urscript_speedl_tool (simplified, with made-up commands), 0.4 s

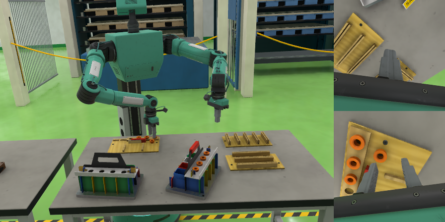R -125 741 1630, 0 100 -1, 49 0 -87, 44. L 234 585 1431, -2 100 -1, -55 -1 83, 0. Base. Camera 815, -2 34 94, 100 5 0

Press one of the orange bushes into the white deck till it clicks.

right: speedl(in_tool([0.009, -0.036, 0.014, 0.00, 0.00, 0.00]), a=5)
right: rq_move(154)
left: speedl(in_tool([0.000, 0.000, 0.000, 0.00, 0.00, 0.00]), a=5)
left: rq_move(255)
set_base([0.000, 0.000, 0.000])
